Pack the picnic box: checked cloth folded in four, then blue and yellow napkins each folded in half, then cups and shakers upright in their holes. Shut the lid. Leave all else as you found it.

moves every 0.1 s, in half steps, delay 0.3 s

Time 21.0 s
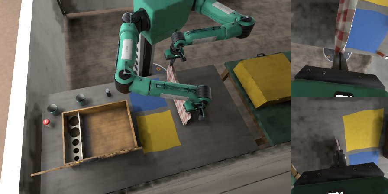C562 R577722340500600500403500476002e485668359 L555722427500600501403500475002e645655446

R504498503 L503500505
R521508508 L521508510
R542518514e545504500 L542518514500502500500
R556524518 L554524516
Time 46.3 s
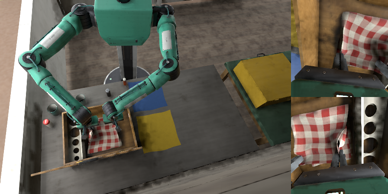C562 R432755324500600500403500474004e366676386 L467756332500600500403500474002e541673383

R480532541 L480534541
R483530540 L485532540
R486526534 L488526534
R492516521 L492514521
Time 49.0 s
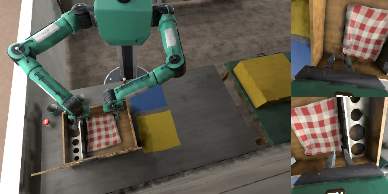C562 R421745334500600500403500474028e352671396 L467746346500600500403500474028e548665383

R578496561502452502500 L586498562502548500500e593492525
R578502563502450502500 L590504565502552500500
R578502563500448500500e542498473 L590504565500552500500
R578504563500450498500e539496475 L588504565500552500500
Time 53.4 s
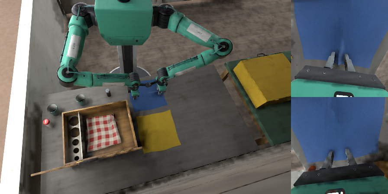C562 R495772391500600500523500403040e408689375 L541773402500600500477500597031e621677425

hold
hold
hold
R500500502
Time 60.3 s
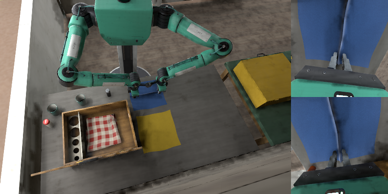C562 R495772391500600500523500403018e408688375 L541773402500600499478501597018e621677425

R498502502500500498497 L498502502500500500497
hold
R498502502500500500497 L500502502500500500497
hold
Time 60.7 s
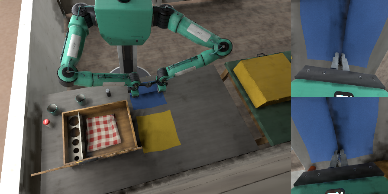C562 R495772391500600500522500403008e408688375 L541773402500600499478501597008e621677425

hold
R500502502500500500504 L500502502500500500504
hold
hold
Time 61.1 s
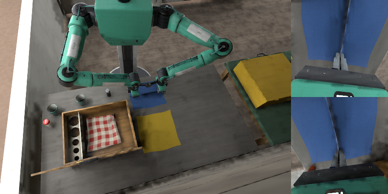C562 R495772391500600500522500403002e408688375 L541773402500600499478501597002e621677425

hold
hold
R498470502 L498470502
R498436502 L498436502e507464507
R500408502e494474499 L497408504e511450516
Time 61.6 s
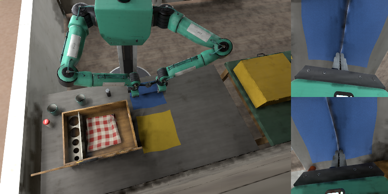C562 R495772391500600500522500403002e408688375 L541773402500600499478501598002e621677425

R497396504e491442496 L499396504e511448520
R498392502e492426497 L497392504e512450523
R500390500e492430501 L498390502502498500500e510450522
R500394502e491442503 L498394502e508452522
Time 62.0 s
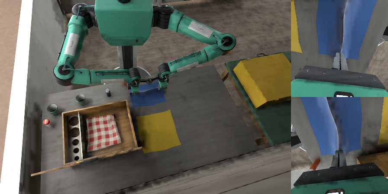C562 R495758391500600500522500403002e406683375 L541759402500600499478501597002e623671427

R498392500e493440505 L498392500502500498500e503454517
R498390500e493442507 L498392502e503454517
R495394495e490446508 L492396497e496454509
R479418470498498500500e472458509 L477416471498500500500e479458482
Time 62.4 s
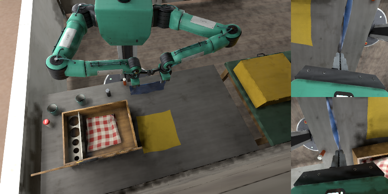C562 R495735391500600500522499403002e404668375 L541735402499600500477500597002e625660433

R462444442494498499500 L460442442494500499500e458464450
R448472419492500499500 L446472419492498497500e446472429
R441492410490500498500 L441492410491498496500e439480424
R442500408490500498500 L441500410488500498500e438488428
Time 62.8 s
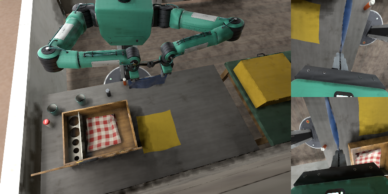C562 R493715387500600498523498403002e401656376 L538715398500600499477501597002e624650434

R444500408488498498500 L441500410488500498500e437490432
R443500410489498496500 L443498410488498498500e433494435
R441500410489500496500 L442500408488498498500e430498438
R441500410490500498500 L441500410488498498500e431498445
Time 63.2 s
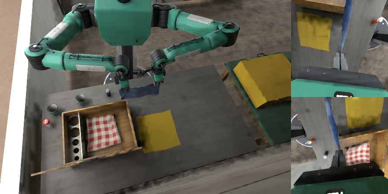C562 R481713367502600492523492403002e388655379 L526713378502600493477508597002e611645419

R442498408490500498500 L441500410488500498500e428502446
R444498408488500498500 L442500408488500498500e428504450
R444498408488500498500 L443500410488500500500e425508454
R444498408488498498500 L444498408488498498500e424508458
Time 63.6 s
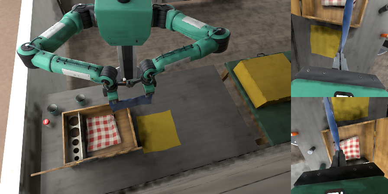C562 R468713347504599485524485404002e377657382 L513713358504599485476515596002e596644406

R444498408488498498500 L444498408488498498500e418512459
R445498411488500498500 L442500408488500498500e417514463
R444498408488500498500 L444502408488500498500
R445500409489500496500 L446502407486498497500
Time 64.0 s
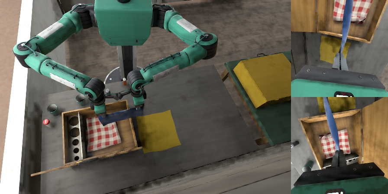C562 R455713326506597478525477406002e371659385 L500713338506597478475522594002e580644396

R449508409489500496500 L447508409486498497500
R464530416486500497500 L461530416484500497500
R479558427482500497500e516536489 L477560425482500497500e435548480
R498578445482498497500e516542489 L499580441482500497500e460550487
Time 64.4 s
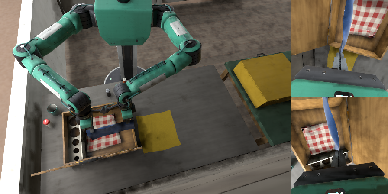C562 R443713306509595471524469408002e369662386 L488714318508595471475530592002e561648388

R510584459482500497500e518548489 L510586457482500497500e475552489
R513574472486500497500 L514576470484500497500e483550491
R513554482491500496500 L512556480488500498500e487540494
R510528492494500497500 L508528489
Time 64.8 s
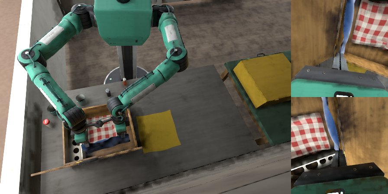C562 R438724292510592462524460411002e371669384 L483725304510592462476539589002e548656384

L504510501
L504498503
hold
hold
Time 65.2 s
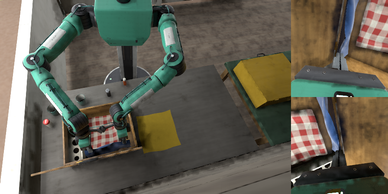C562 R440737287512589455523454414002e373676383 L485737299512589455477546585002e546663383

hold
R504498503 L504498503
L504498503
R504498503
hold
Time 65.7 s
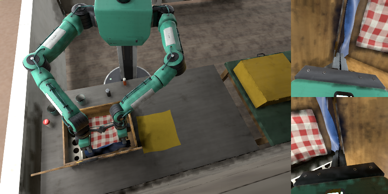C562 R440737287512588455523453414002e373676383 L485738299512589455477546585002e546663383

hold
R502496502
R501500508 L500500510
R495508530504500501500 L495510530504500501500
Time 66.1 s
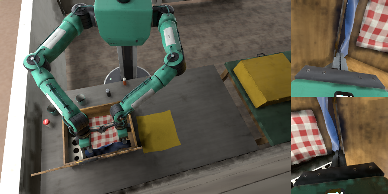C562 R440737287512588455523453414002e373676383 L485738299512589455477546585002e546663383

R489518549508500503500 L491518547508500501500
R487524559509500504500 L487524559510500502500
R487528563513500504500 L487530563514500503500e508510501
R486534565519500506500 L486536565519502506500e504516499
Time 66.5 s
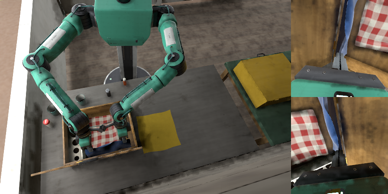C562 R440738289512589456523454414002e372676384 L484739302512589456477545586002e547663383

R484542568525500507500 L486542567525500507500e502526498
R484544568527500507500 L484546568529500507500
R484544568529500507500 L483546570531500508500
R484544568531500508500 L483544570529500509500
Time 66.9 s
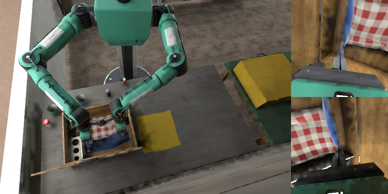C562 R436745302509593465524464410002e366677387 L481745314509593465476536590002e549665384

R484542568529500509500e504512499 L486542567529500509500
R487536559525500509500e507508497 L488536557525500507500
R490526545519500506500 L490526545519500506500
R496512524 L495512526
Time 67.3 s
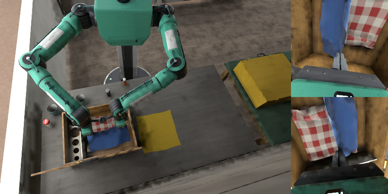C562 R433755316504599486525485404002e364680388 L477756329504599486474514596002e551672383

R501502508504500501500
L502498502500500500500
R502498502
R500498502500500500524 L502498502500500500524
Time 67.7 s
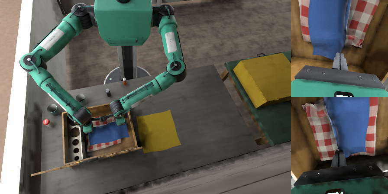C562 R430761325500600499526499403002e364682388 L475762338500600500474500597002e551678384

hold
hold
hold
R502490502 L502492500e494494499
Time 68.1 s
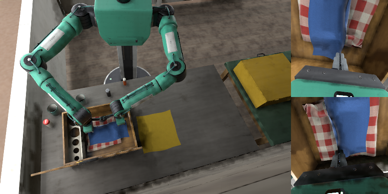C562 R430761326500600500526500403004e364682388 L475762338500600500474500597003e551678384

R502464502 L502466502e500476500
R501434504 L499434504
R501408506 L501408506
R507398505500500500514 L509400506500500500514
